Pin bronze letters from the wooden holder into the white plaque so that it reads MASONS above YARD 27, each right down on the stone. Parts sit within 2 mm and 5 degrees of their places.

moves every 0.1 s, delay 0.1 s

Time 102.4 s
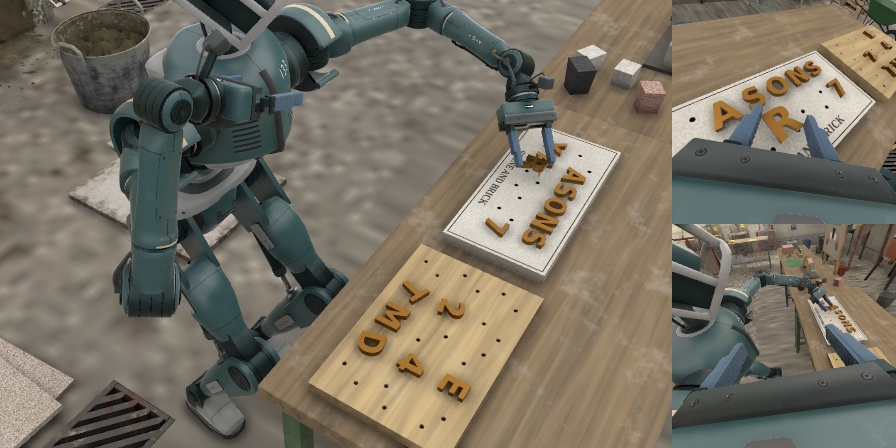C544 R476664492557538573581488443110e431715436 L606745547514556418401500484058e551710649

L501506502
hold
hold
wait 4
L500501500
L500503499
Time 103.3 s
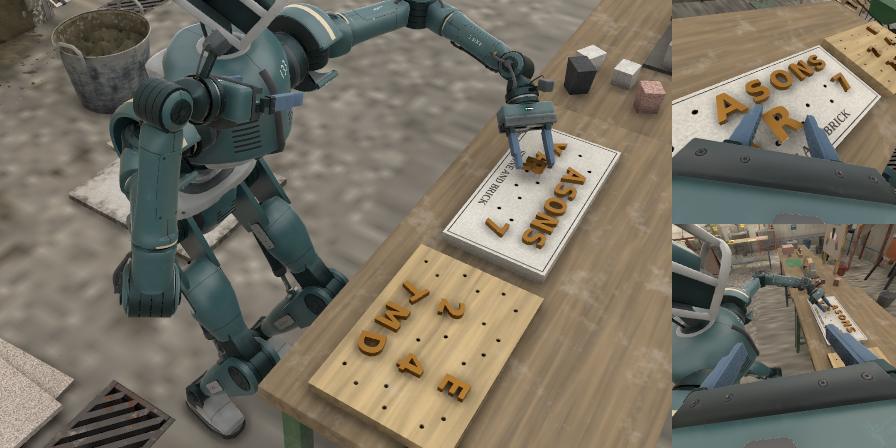C544 R476664492557538573581488443110e431715436 L607747548514556418401500484058e550710649

L500505499
L500505500
L501505500
L501505500
L500505500
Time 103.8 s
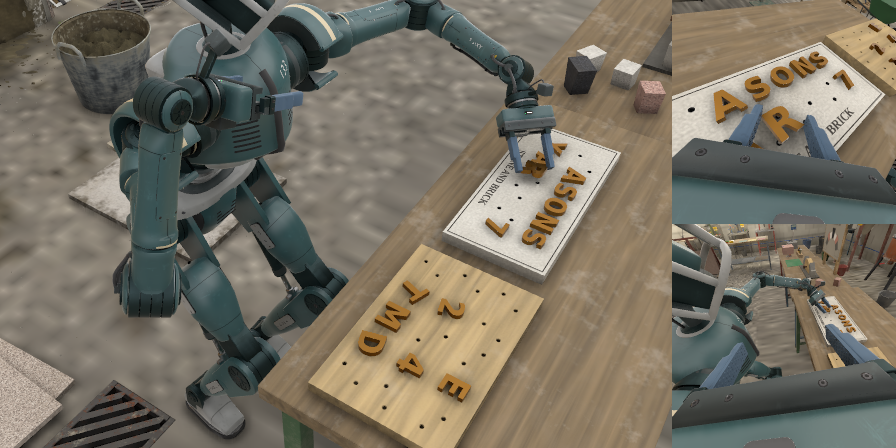C544 R476664492557538573581488443110e431715436 L607750548514556418401500484058e550711649

L500505500
L500505500
L500505500
L499505500
L500504500
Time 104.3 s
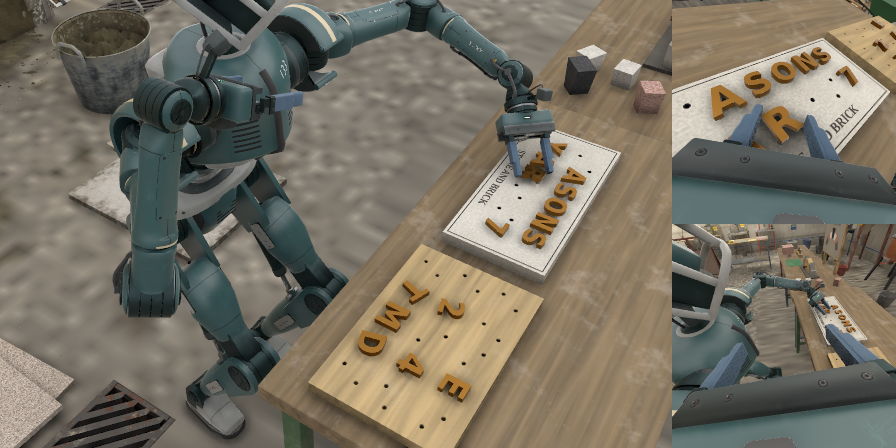C544 R476664492557538573581488443110e431715436 L607753548514556418401500483058e551712649

L500503500
L500502500
hold
hold
L500501500500500500510
hold
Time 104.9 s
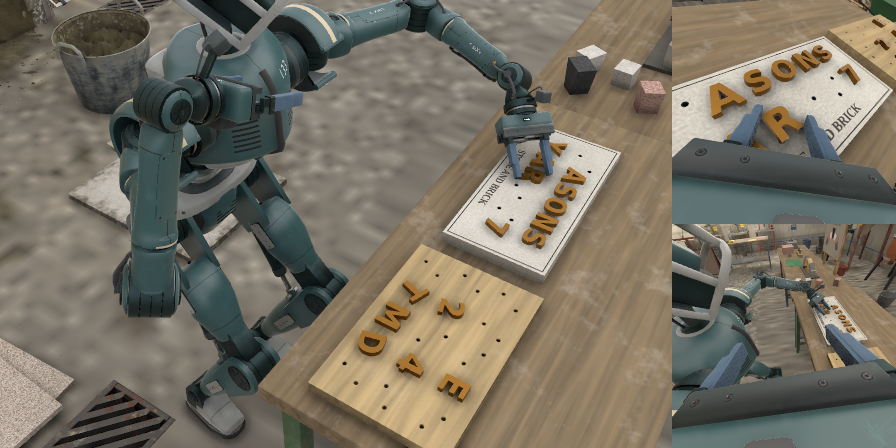C544 R476664492557538573581488443110e431715436 L607754548514556418401501483058e551712649

hold
hold
L500495500
L499486500
L495480494500498500500
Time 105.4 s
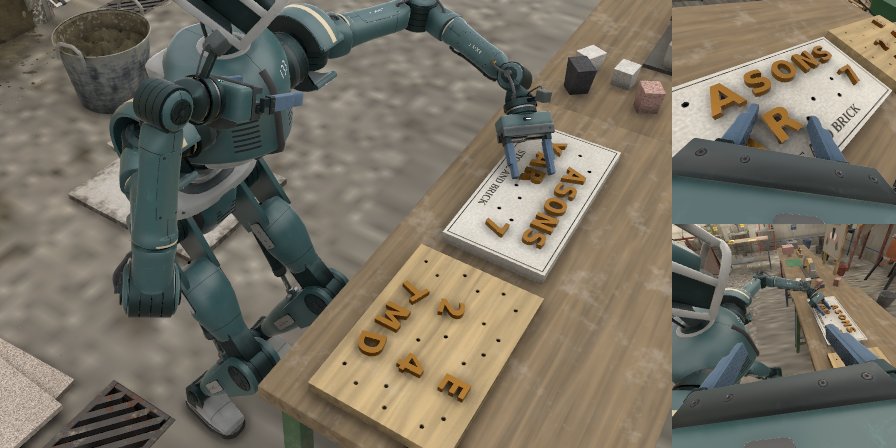C544 R476664492557538573581488443110e431715436 L607752548514556418401500483068e550712649

L487479483500496500500
Re501500500 L478486472500494500500e504490495
L472494465500491500500
L469498461500490500500
L468500461500491500500
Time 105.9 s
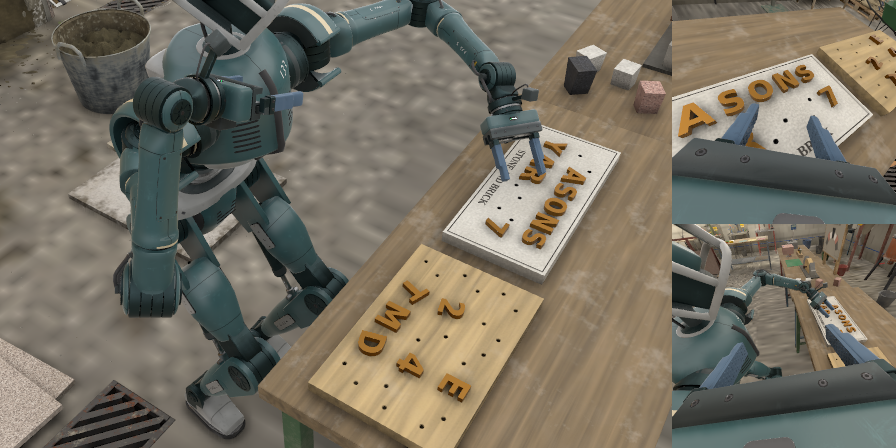C544 R476664492557538573581488443110e431715436 L597745535523556421404501473068e552708647

L469500461500491500500
L468500460500490500500
L467499459499489500500
L468498458499488500500e519505453
Re500500500 L468498458499489500500e517505446
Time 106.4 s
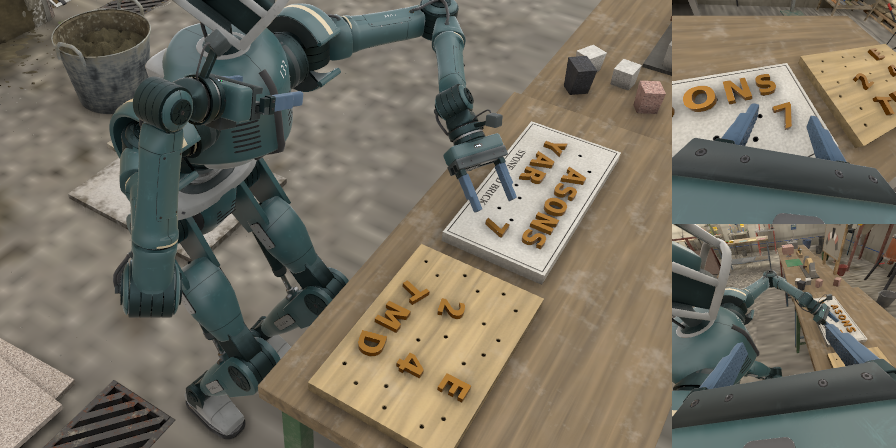C544 R476664492557538573581487443110e431715436 L579745514536556426410501456068e560708632

L467499458499489500500e513506440
L468500459499489500500e508506436
L468500459499489499500e503503433
L467499458500490499500
L467499459500490499500
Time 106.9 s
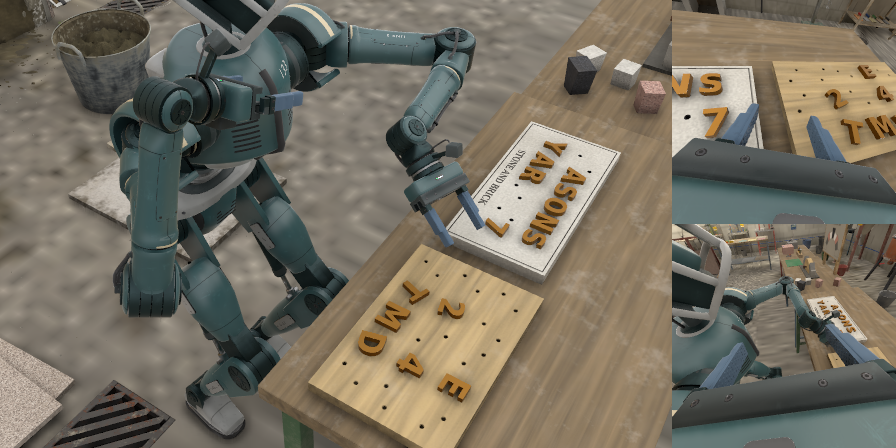C544 R476664492557538573581487443110e431715436 L561745492551556434421500439068e565710599

L467499459499489500500
L466500459499489500500e476500433
L466499458500490499500
L466499459500490499500e465496441
L466500459499490500500e460491445
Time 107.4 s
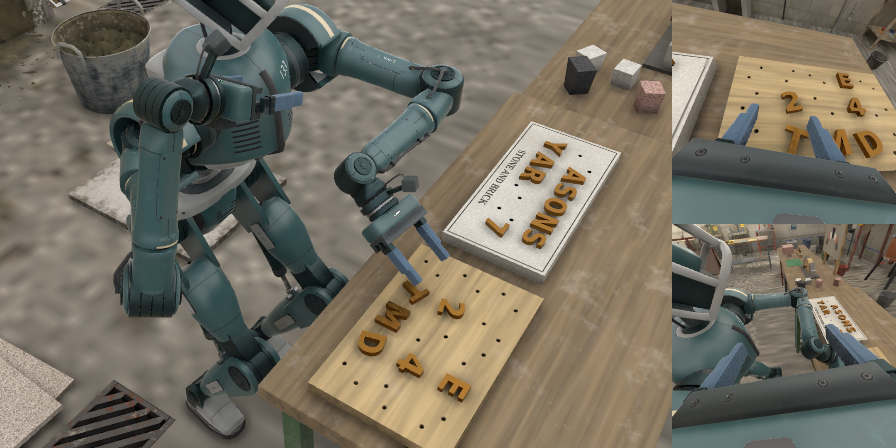C544 R476664492557538573581488443110e431715436 L543745470563556445434501425068e554711563

Re500500500 L468500461499491500500e456482450
L472503466500492500500e457487459
L481509478500495500500e470497475
L491512490e486506488
L498509497499500500500e495505496
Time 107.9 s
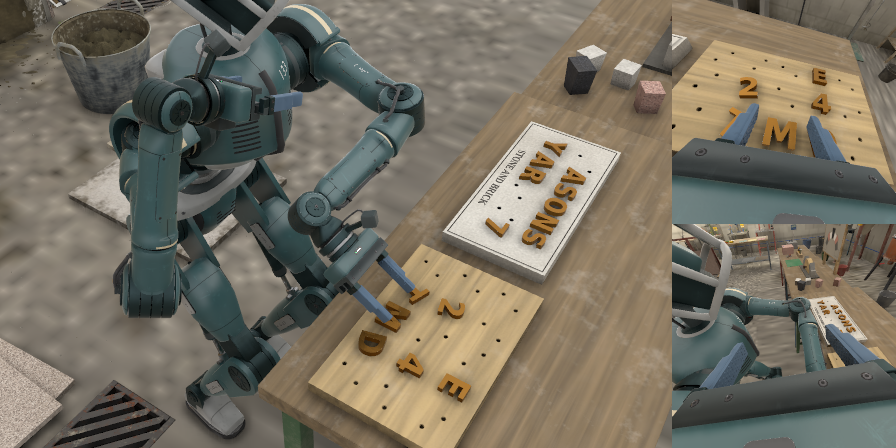C544 R476664492557538573581487443110e431715436 L529747454570556455445501416068e533707540

Le500503499
hold
L500500500
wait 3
L500503500501500500491
L499507501
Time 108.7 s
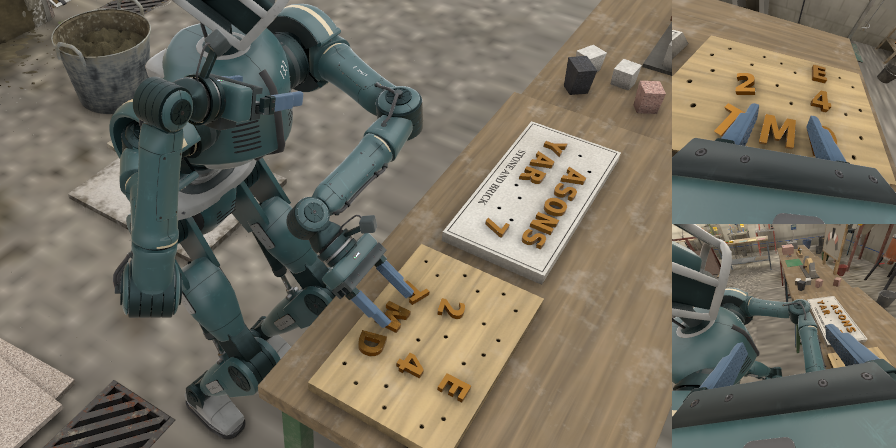C544 R476664492557538573581488443110e431715436 L529749453570555454445500416068e532708539

L499510501
L499510501
L500509500
L500508500
L500505500
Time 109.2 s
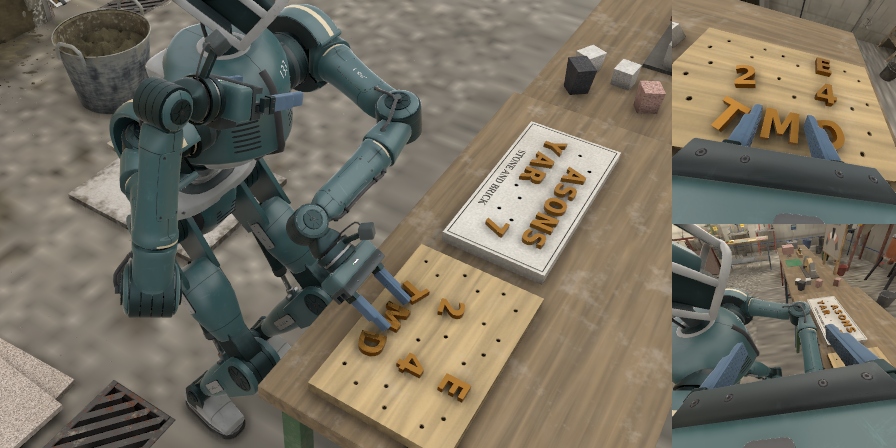C544 R476664492557538573581488443110e431715436 L529754453570555455445501416059e532711539

L500502500
hold
hold
L500500500500500501460
L500500500500500501460
L500500500500500500460
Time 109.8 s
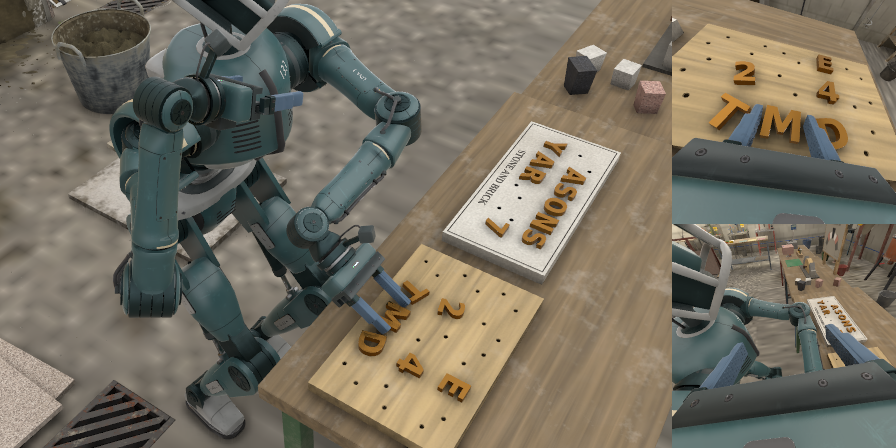C544 R476664492557538573581488443110e431715436 L529755453570556455445501416058e532711539

L500500500500500500490
L500495500500500500490
L500487500500500500490
L501478501
L503474503
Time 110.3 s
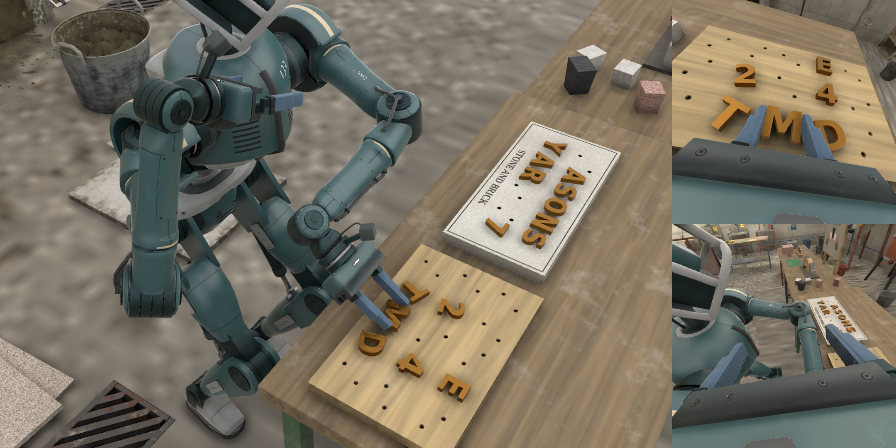C544 R476664492557538573581488443110e431715436 L529753453569556455445500416048e532710539

L511477512
L524485524
L534492533
L538497538501500500500
L538500539
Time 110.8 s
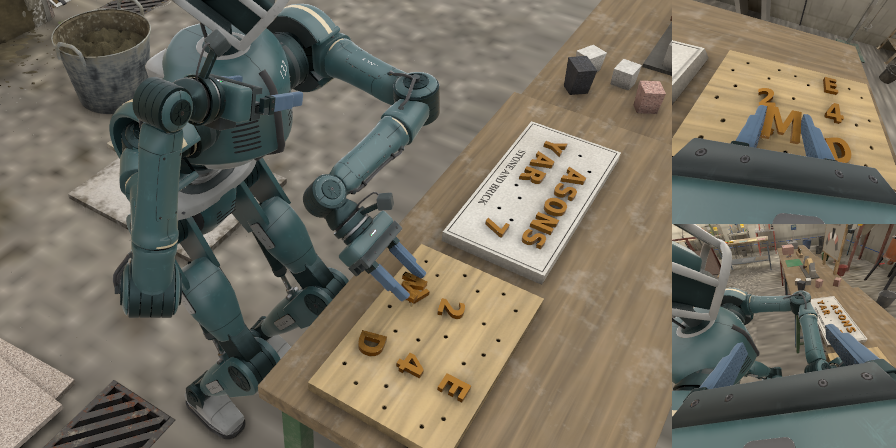C544 R476664492557538573581488443110e431715436 L538743462569556454445500416048e543704548

L539501539
L539500538e526495544
L539500538
L539500538
L539500538
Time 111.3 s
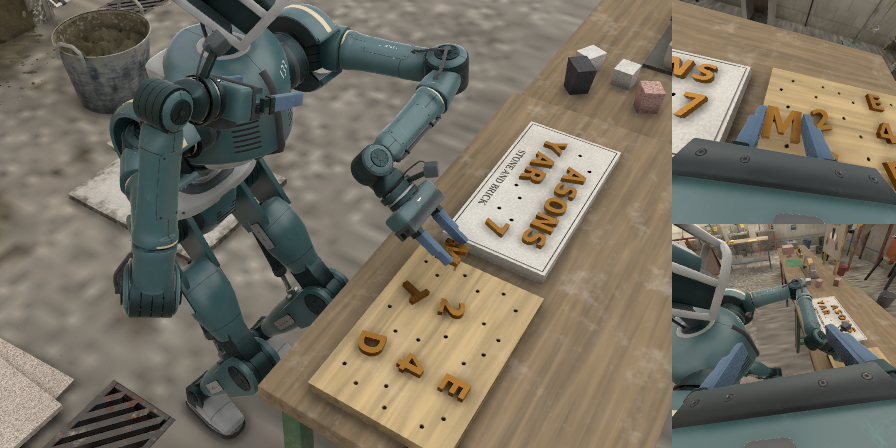C544 R476664492557538573581488443110e431715436 L557743481569556454445501417048e559703572

L539500539
L539500539500499501500e509498551
L539500538e505498549
L538499537e502500550
L539500539e499502550
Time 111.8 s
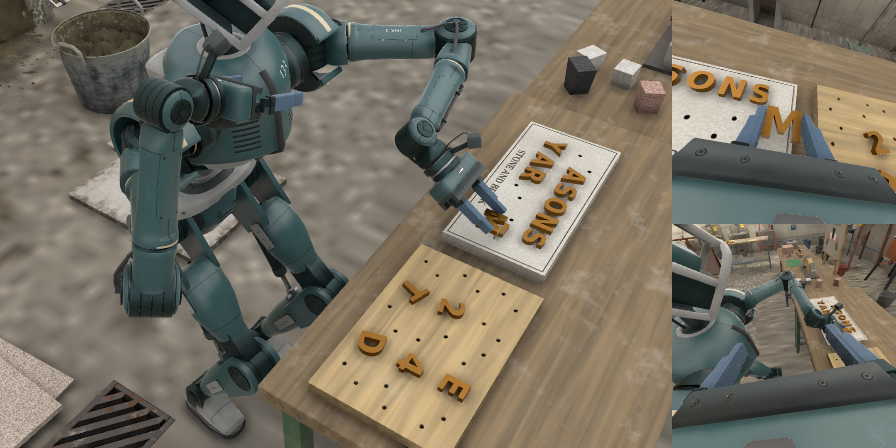C544 R476664492557538573581488443110e431715436 L580743503570556455445500416048e565703598

L538500538e496501548
L538500538e493502544
L539500538e491503540
L539499538e489500539
L539499538500500500500
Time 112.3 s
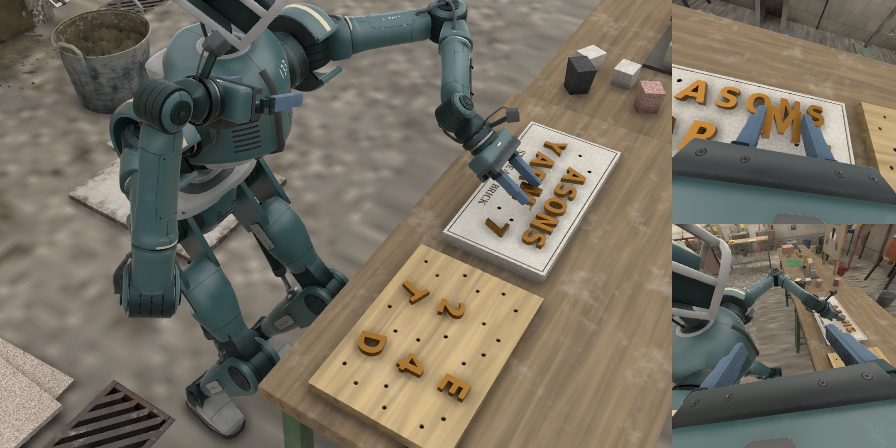C544 R476664492557538573581488443110e431715436 L601743524570556455445501416048e563704623

L539500538
L539500538
L539500538
L538499537e491499517
L538499537
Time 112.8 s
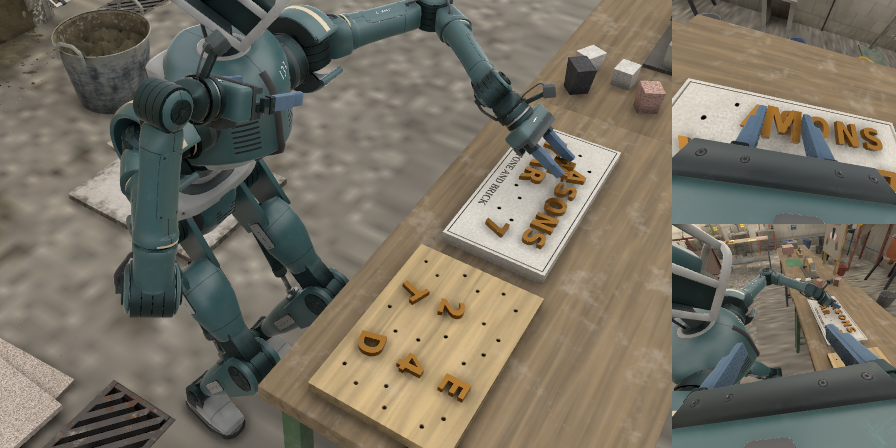C544 R476664492557538573581488443110e431715436 L620743542570556455445501416048e557705638

L536499535500500500500
L529504529
L518509518
L508511508
L502506502
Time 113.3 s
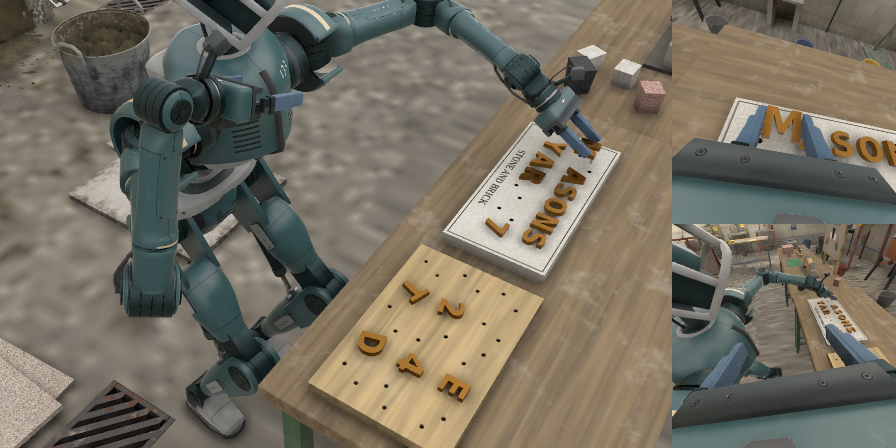C544 R476664492557538573581487443110e431715436 L639745560570556455445500416048e554706643

hold
hold
hold
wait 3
L500501500
L500503500
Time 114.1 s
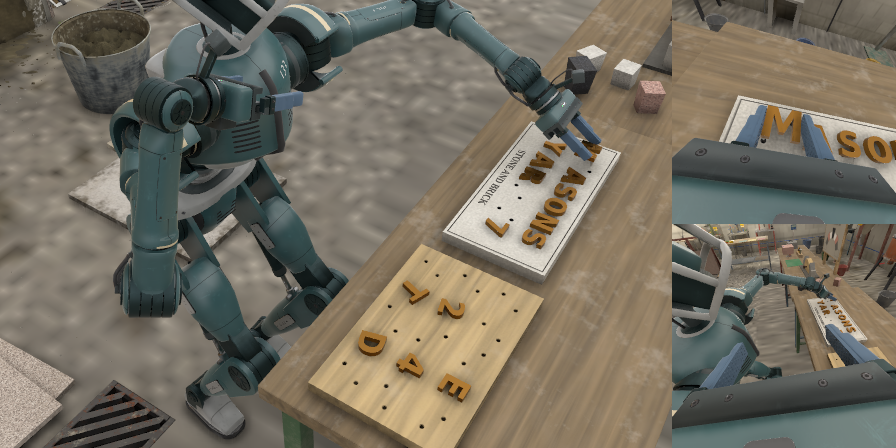C544 R476664492557538573581488443110e431715436 L639746561570556455445501416048e554706643

L500504500
L500505500
L499505500
L499505500
L500504500
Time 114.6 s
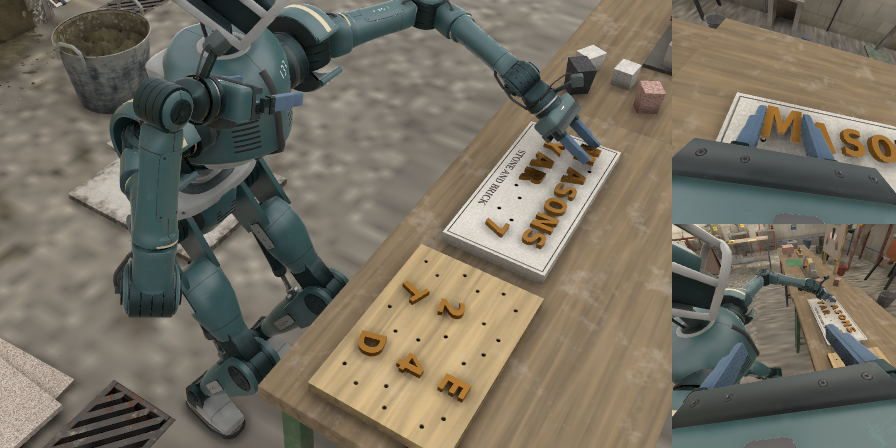C544 R476664492557538573581488443110e431715436 L639749560570556455445501416048e554707643

L500504500
L500505500
L500505500
L500505500
L500505500
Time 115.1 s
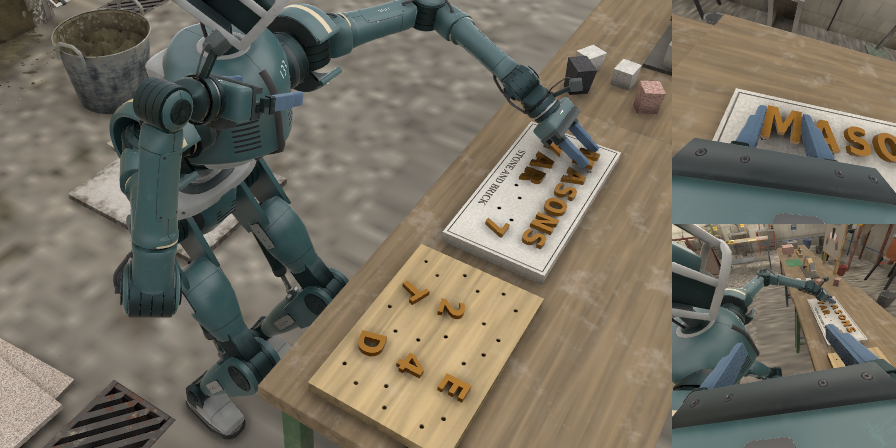C544 R476664492557538573581488443110e431715436 L639752560570556455445501416048e555707643

L500504500
L500504500
L500503500
L499502500
hold
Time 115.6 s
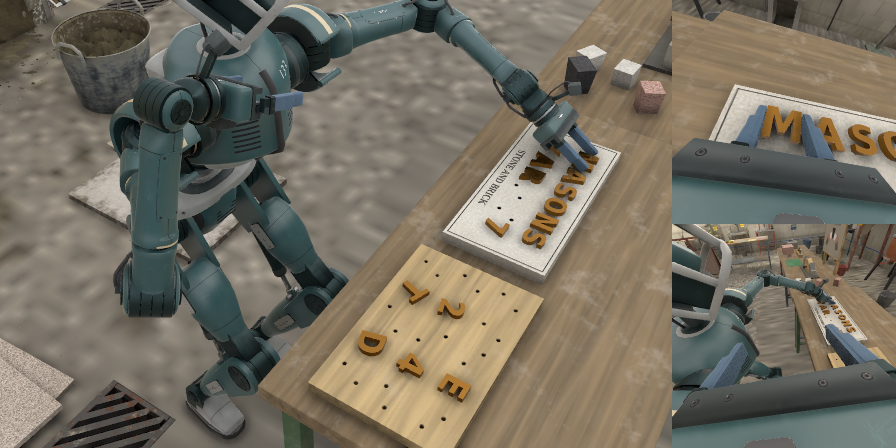C544 R476664492557538573581488443110e431715436 L639754560570556455445501416048e555708642

hold
hold
L500501500500500500510
hold
hold
hold
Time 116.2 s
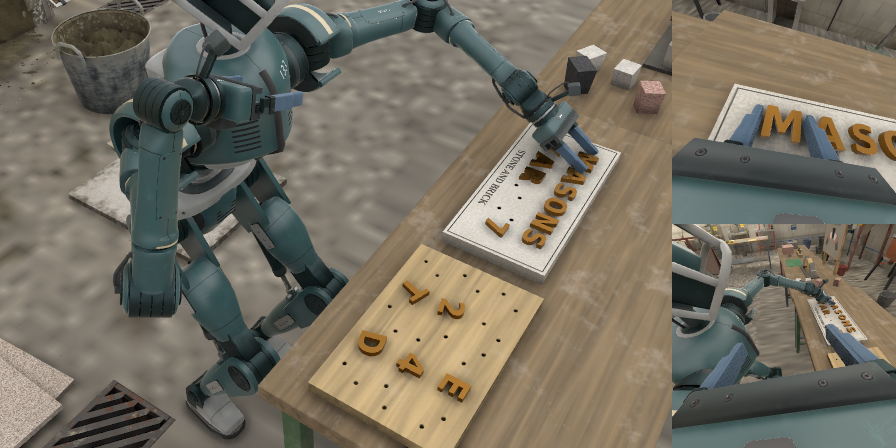C544 R476664492557538573581488443110e431715436 L639754560570555455445501416058e555708642

L500494500
L500485500
L494480494500501500500e499492501
L483481483500503500500e500492499
L472487471500504500500e503495495
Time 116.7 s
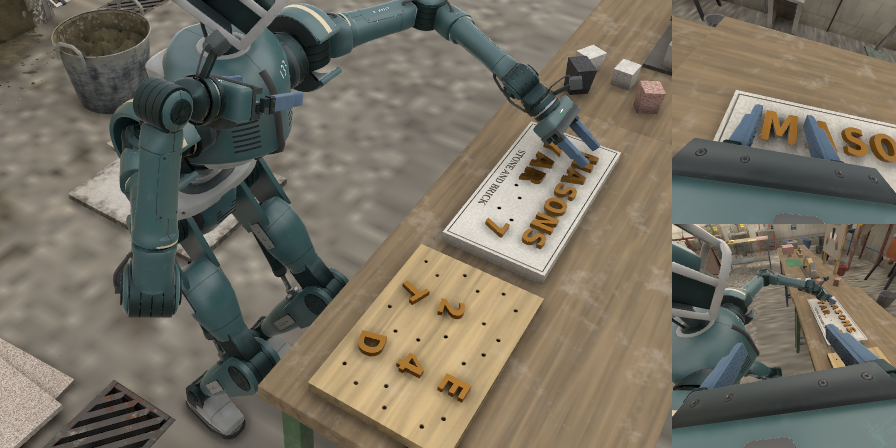C544 R476664492557538573581488443110e431715436 L638749560570555454445501417058e554707643

L464494463500505500500e504498493
L460498460500506501500
L459500459500506501500
L459501458500506500500
L459501458500506500500e510498479
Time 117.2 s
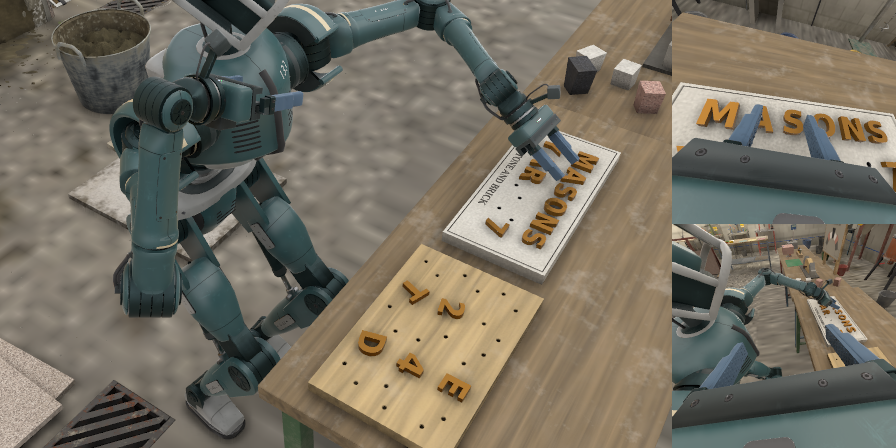C544 R476664492557538573581488443110e431715436 L620745541565556448438500422058e557705638

L459500458500506500500e511497475
L459500459500507500500e510497474
L459501459500507500500
L460500459500506500500
L459499458500506500500
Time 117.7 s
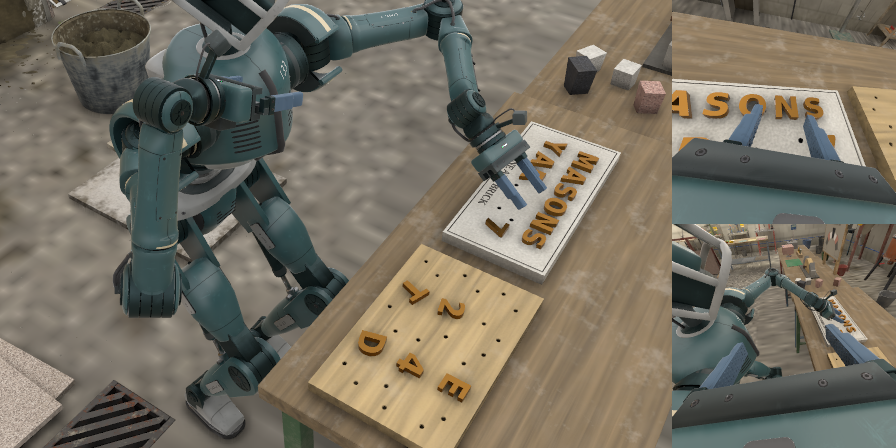C544 R476664492557538573581488443110e431715436 L598746519559556441429501430058e562705625

L459500459500506500500e507497461
L460500460500506500500
L460500460500506500500
L459501459500506500500
L459500458500507500500e498498455
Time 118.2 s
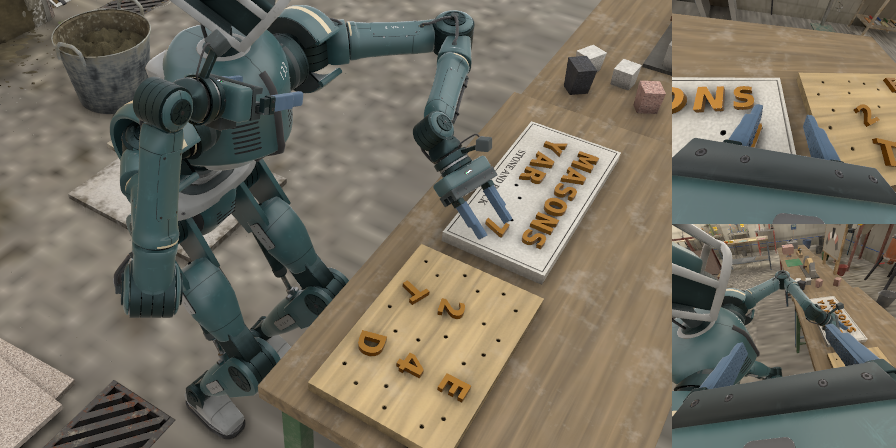C544 R476664492557538573581488443110e431715436 L576746497552556435422500438058e565705604

L460500459500506500500e495498454
L459500459500506500500e492498454
L459501459500506500500e489502454
L460500459500507500500e486500456
L459500459500507500500
